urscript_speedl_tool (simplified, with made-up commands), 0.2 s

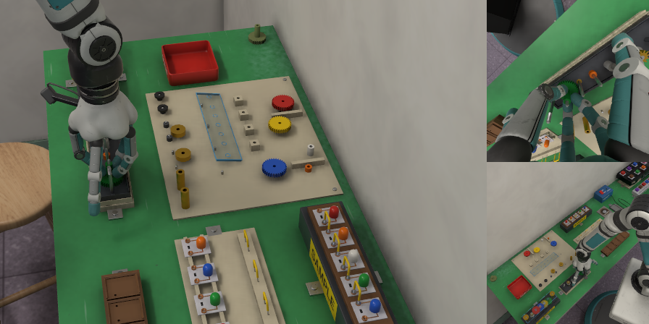R -212 857 956, 0 100 0, 98 0 21, 10, tips 0 -14 148, 98 -32 140, 8 9 147, -8 10 148, -98 -32 141. Base. Camera 904, 1 66 75, 100 -1 0

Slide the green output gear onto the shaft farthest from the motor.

speedl(in_tool([0.000, 0.001, -0.027, 0.00, 0.00, 0.02]), a=5)
rq_move(236)
set_thumb([0.000, -0.005, -0.002])
set_index([0.000, 0.000, 0.000])
set_middle([0.006, 0.004, -0.001])
set_ring([0.000, 0.000, 0.000])
set_little([0.000, 0.000, 0.000])
set_base([0.000, 0.000, 0.00])
